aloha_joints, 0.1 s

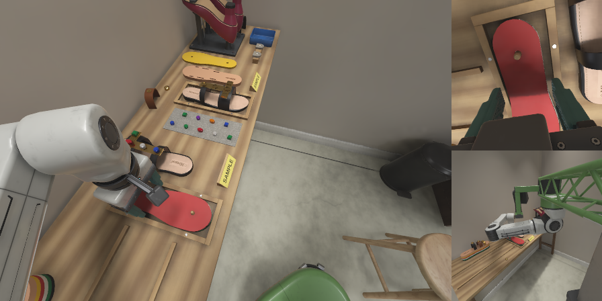R joints -89 81 92 101 -79 -93 -56, 680 279 51, -5 4 -100, 69 -72 -6, 68. Torso joints 404. Base. Head -28 60. Camera 501 164 449, 44 -23 -87, -47 -88 0
[-1.552, 1.410, 1.608, 1.760, -1.374, -1.620, -0.973, 0.72, 0.404, 0.000, 0.000, 0.000, -0.488, 1.048]

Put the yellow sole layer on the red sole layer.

[-1.518, 1.447, 1.587, 1.773, -1.405, -1.617, -0.711, 0.79, 0.405, 0.000, 0.000, 0.000, -0.488, 1.048]
